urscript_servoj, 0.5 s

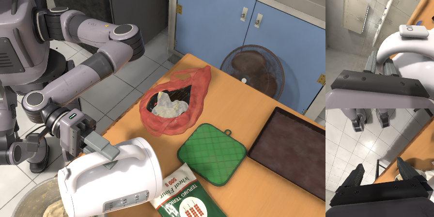R joints 121 -4 -81 78 -61 102 -93, 336 66 291, 0 0 -100, 0 100 0, 94. L joints 112 48 -104 100 -159 100 14, 582 410 334, 64 76 -11, 10 -23 -97, 23. Torso joints 265. Camera 885 479 915, -58 8 -81, 11 99 1
servoj([2.1117, -0.0636, -1.4156, 1.3530, -1.0577, 1.7809, -1.6272]) # right
rq_move(0) # right
servoj([1.9629, 0.8415, -1.8188, 1.7487, -2.7672, 1.7446, 0.2424]) # left
rq_move(193) # left
set_torso([0.265])

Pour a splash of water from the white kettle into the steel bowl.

servoj([2.1123, -0.0604, -1.4145, 1.3598, -1.0572, 1.7794, -1.6235]) # right
servoj([1.9669, 0.8412, -1.8193, 1.7530, -2.7724, 1.7492, 0.2358]) # left
rq_move(218) # left
